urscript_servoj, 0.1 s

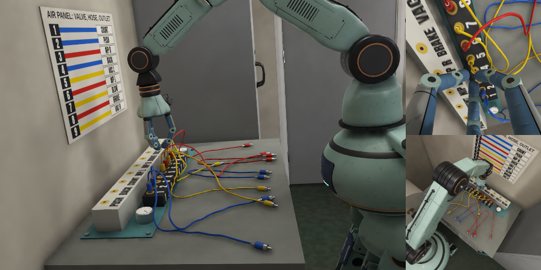R joints 0 41 83 1 55 -133, 573 7 973, -4 2 -100, -68 74 4, 10, tips 0 -16 145, 11 5 144, -10 6 144. Torso joints 322. Base. Camera 253 1000 1271, 18 -95 -26, -98 -16 -11
servoj([-0.0036, 0.7230, 1.4411, 0.0233, 0.9551, -2.3239])
rq_move(236)
set_thumb([0.000, -0.016, 0.145])
set_index([0.011, 0.005, 0.144])
set_middle([-0.010, 0.006, 0.144])
set_torso([0.322])
set_base([0.000, 0.000, 0.0000])

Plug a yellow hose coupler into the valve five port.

servoj([-0.0023, 0.6070, 1.5884, 0.0066, 0.9109, -2.1140])
rq_move(212)
set_thumb([0.000, -0.019, 0.146])
set_index([0.017, 0.010, 0.146])
set_middle([-0.017, 0.010, 0.146])
